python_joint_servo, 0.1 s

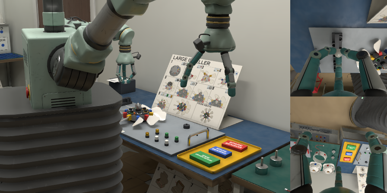R joints -17 133 25 111 -79 94 95, 389 -346 343, 0 0 -100, 0 100 0, 142, tips 0 -82 147, 71 41 147, -71 41 147. L joints 111 74 -120 74 -111 98 -70, 443 598 137, 0 0 -100, 78 -63 0, 14, tips 0 14 146, 13 -8 146, -13 -7 146. Torso joints 356. Base. Camera -135 -1200 584, 34 90 -27, 93 -36 0
right.servo_j([-0.293, 2.313, 0.434, 1.939, -1.379, 1.632, 1.654])
right.gripper.move(0.142)
right.move_thumb(0.000, -0.082, 0.147)
right.move_index(0.071, 0.041, 0.147)
right.move_middle(-0.071, 0.041, 0.147)
left.servo_j([1.936, 1.285, -2.103, 1.295, -1.946, 1.707, -1.227])
left.gripper.move(0.014)
left.move_thumb(0.000, 0.014, 0.146)
left.move_index(0.013, -0.008, 0.146)
left.move_middle(-0.013, -0.007, 0.146)
torso.move(0.356)
base.move(0.000, 0.000, 0.000)

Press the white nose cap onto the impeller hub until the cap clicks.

right.servo_j([-0.294, 2.314, 0.434, 1.938, -1.379, 1.632, 1.654])
left.servo_j([1.949, 1.303, -2.065, 1.623, -2.006, 1.727, -0.918])
left.gripper.move(0.000)
left.move_thumb(0.000, -0.003, 0.137)
left.move_index(-0.008, 0.005, 0.132)
left.move_middle(0.009, 0.005, 0.131)
